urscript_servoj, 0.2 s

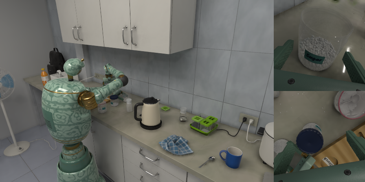R joints 113 9 -86 87 -118 120 153, 468 10 194, -1 0 -100, -91 42 1, 100. L joints 67 22 -59 62 -80 51 -79, 663 28 38, 31 -87 -38, -94 -34 0, 96. Torso joints 280. Base. Camera -542 -1291 818, 68 64 -37, 68 -74 -3
servoj([1.9732, 0.1637, -1.4990, 1.5160, -2.0516, 2.0896, 2.6717]) # right
rq_move(23) # right
servoj([1.1634, 0.3921, -1.0285, 1.0812, -1.3970, 0.8831, -1.3795]) # left
rq_move(32) # left
set_torso([0.280])
set_base([0.000, 0.000, 0.0000])

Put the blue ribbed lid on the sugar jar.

servoj([1.9731, 0.1626, -1.4988, 1.5157, -2.0516, 2.0896, 2.6724]) # right
servoj([1.1689, 0.3414, -1.0333, 1.0258, -1.4003, 0.8691, -1.3929]) # left
set_base([0.000, 0.000, -0.0002])
